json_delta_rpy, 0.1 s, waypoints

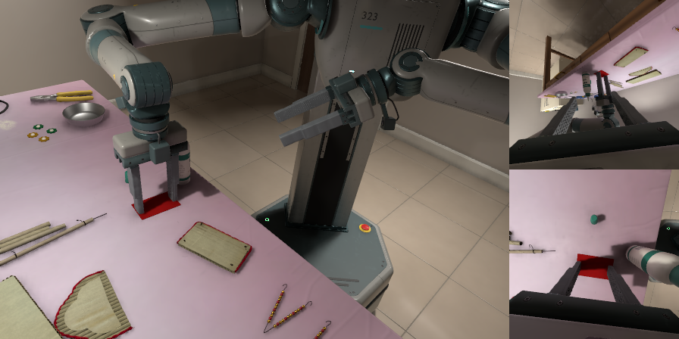R 433 -490 775, 1 0 -100, -64 77 -1, 64. L 359 -238 938, 8 -86 -50, 100 10 0, 84. Camera 1024 -308 1302, -81 2 -58, -3 100 9

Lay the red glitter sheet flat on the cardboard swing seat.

{"right": {"position": {"x": -0.5, "y": -0.5, "z": -5.2}, "rotation": {"roll": 0.1, "pitch": 0.4, "yaw": -0.6}}, "left": {"position": {"x": 0.7, "y": 0.1, "z": -0.4}, "rotation": {"roll": 0.5, "pitch": 0.5, "yaw": -0.1}}}
